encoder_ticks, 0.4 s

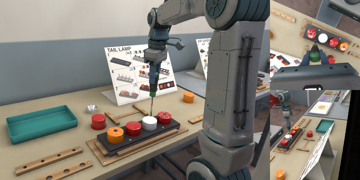R joints 6 4 -12 102 0 74 136, 451 -121 1075, 0 -1 -100, -45 90 -1, 31. Torso joints 431. Base. Camera -117 388 1351, 74 -55 -40, -57 -82 6
2114,2090,1914,3212,2051,2889,3595,31,431,0,0,2048

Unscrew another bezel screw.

2127,2090,1929,3223,2052,2878,3185,0,430,0,0,2048
